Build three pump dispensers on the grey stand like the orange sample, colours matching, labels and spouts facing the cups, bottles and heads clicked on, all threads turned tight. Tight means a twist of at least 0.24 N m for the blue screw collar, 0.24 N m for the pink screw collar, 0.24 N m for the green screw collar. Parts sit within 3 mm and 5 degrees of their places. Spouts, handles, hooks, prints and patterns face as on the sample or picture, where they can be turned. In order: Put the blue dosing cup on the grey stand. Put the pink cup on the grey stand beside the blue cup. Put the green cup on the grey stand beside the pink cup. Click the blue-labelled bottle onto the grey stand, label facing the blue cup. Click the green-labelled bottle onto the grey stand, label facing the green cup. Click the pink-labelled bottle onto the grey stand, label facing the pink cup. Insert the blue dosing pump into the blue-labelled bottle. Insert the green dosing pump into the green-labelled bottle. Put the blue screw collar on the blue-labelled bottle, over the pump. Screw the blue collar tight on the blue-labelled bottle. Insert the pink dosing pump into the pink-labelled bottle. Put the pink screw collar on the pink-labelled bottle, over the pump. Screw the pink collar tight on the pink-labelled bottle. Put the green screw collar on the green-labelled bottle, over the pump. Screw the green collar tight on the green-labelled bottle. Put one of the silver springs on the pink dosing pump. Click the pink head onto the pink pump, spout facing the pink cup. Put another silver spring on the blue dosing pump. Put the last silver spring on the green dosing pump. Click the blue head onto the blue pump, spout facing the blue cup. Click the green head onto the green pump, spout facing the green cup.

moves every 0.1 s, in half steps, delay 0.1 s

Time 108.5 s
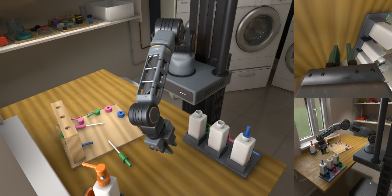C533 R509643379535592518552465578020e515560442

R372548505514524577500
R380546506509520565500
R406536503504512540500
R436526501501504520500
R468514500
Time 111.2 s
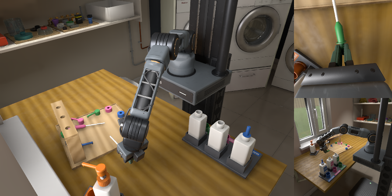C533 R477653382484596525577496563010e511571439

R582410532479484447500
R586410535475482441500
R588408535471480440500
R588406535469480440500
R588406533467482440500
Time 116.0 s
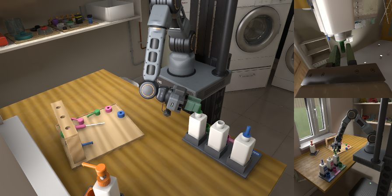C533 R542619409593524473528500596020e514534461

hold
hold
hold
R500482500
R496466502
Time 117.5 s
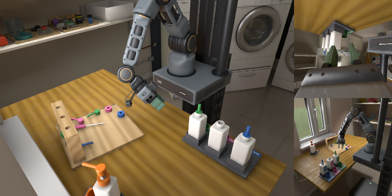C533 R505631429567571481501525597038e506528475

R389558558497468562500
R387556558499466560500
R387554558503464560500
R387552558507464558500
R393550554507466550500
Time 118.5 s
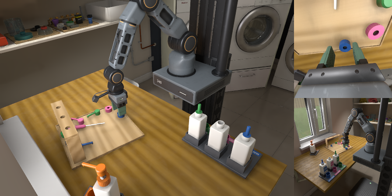C533 R456655454501600500444501583051e493534480

hold
hold
R500514498
R500528500500500500497
R500534500500500500496
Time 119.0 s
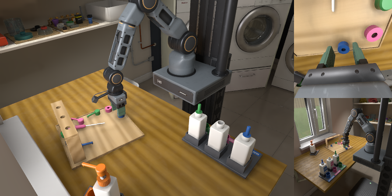C533 R456657454501600500444500583051e492535479

R500526500
R500516500
R500506500500500500497
hold
R500498500500500500497
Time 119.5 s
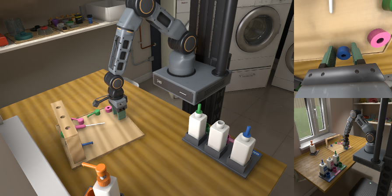C533 R456662454501600500444500583044e489539477

hold
R500500500500500500497
hold
R500500500500500500497
hold
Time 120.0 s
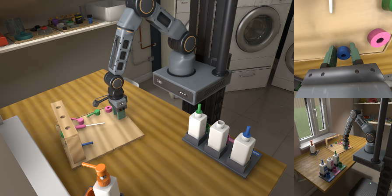C533 R456662454501600500444500583036e489539477

R500500500500500500497
hold
hold
R500500500500500500496
R500500500500500500509
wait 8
R504482498
R510464493500498500500
R534452472500486500500
R559454451500472500500
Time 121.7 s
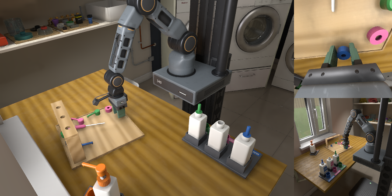C533 R456658454501600500444500583035e492536478

R576456430500448500500
R583460418500428498500
R581466414500414498500
R579468416500410498500
R576468420500408500500
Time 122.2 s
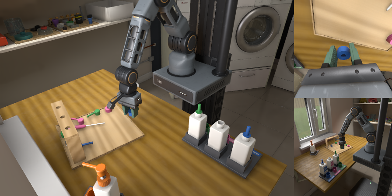C533 R475648436501600501411500546035e506529473

R576468422498408500500
R578468424498408498500
R578466426500408498500
R580468432500408500500
R582468436500410500500
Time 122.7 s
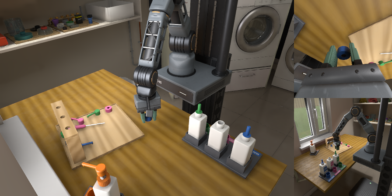C533 R495639417501600501406501466035e519527468

R583468440500410498500
R583468444500410498500
R585468448498410498500
R587468453498410498500
R588468457500408500500
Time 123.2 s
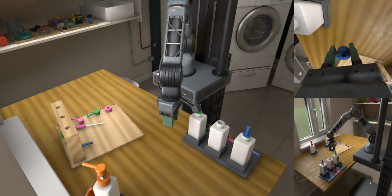C533 R517631402501600501461501408035e529527465

R588468459500408500500
R590468463500410500500
R590468467500410498500
R592468469500410498500
R594468471498410498500
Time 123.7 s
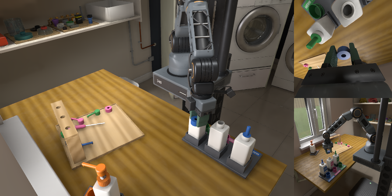C533 R540622392500600501540501409035e539528463

R598466471498410500500
R600466469500414500500
R598466463500432500500
R590472461500452498500
R564490469500474498500
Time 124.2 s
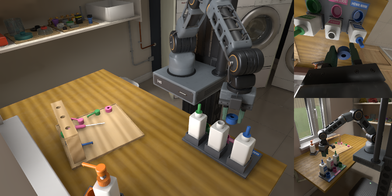C533 R565614383500600501592500461035e549532459

R537510482
R514514493
R504506498498500500500
hold
R498500500
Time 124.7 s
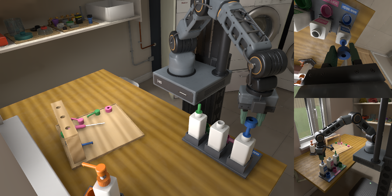C533 R575614379501600501596500472035e553536456

hold
hold
R498500500
hold
R498500500
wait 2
R500514500
R500526500
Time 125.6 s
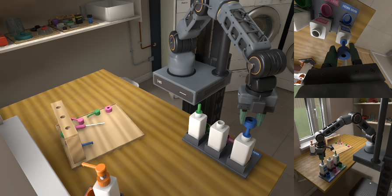C533 R574614379501600500596500472035e553536456

R500536500
R500536500
R500536500
R500532500
R500528502
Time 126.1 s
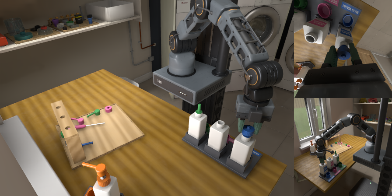C533 R575623379500600501596500472035e554539453

R500520502
R500510502
R500504500
hold
hold
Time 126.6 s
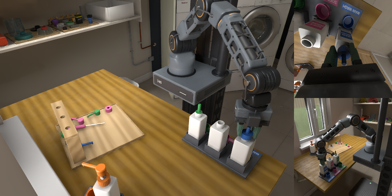C533 R575627379500600501596500472035e554540452

hold
hold
R500498500
hold
hold
R500498500500500500510
R500498500502500500509
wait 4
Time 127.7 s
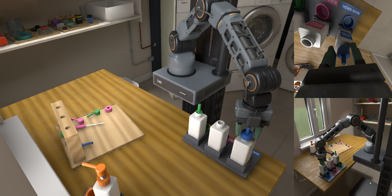C533 R575626379500600501596500472044e554541452

R500500502
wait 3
R500484500
R500470500
R498462496
R496470492
R497494490498498500500
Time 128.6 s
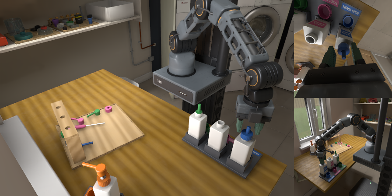C533 R575622379500600501596500472044e554539453

R497518490498496500500
R498520492
R498508496
hold
hold
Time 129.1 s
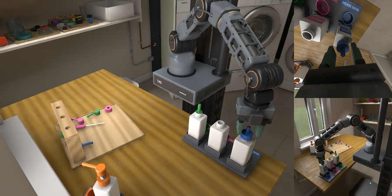C533 R574623376500600501597500474044e554541452

R500514500
R500526500500500500497
R500522500
hold
hold
